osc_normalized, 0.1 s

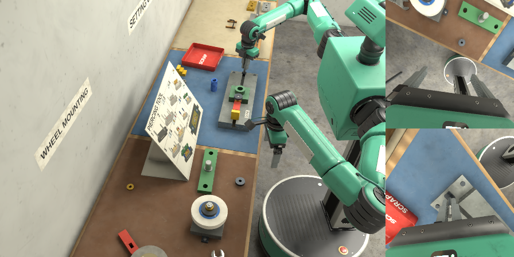R 389 -468 949, 0 0 -100, -66 75 -1, 9. L 427 262 1125, 0 0 -100, 0 -100 0, 110. Base. Camera 726 1078 2056, -3 -71 -71, -100 5 0

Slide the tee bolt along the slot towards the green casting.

[0.000, 0.013, -0.006, 0.000, 0.000, 0.000, 1.00, 0.000, 0.000, 0.000, 0.000, 0.000, 0.000, -1.00, 0.000, 0.000, 0.000]
